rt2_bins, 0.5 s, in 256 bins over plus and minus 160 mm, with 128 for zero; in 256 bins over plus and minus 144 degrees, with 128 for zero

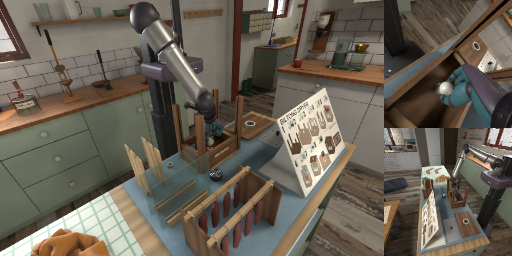R 427 -82 87, 5 -23 -97, -25 94 -24, 19, tips 15 22 124, 15 70 125, 6 44 66, -10 42 59, -21 40 53. Base. Camera 956 -596 597, -68 53 -51, 65 76 -8

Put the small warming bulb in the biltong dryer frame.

0 128 128 126 128 128 128 241 128 128 128 128 128 128 128 129 126 128 128 127 128 129 127 128 128 128
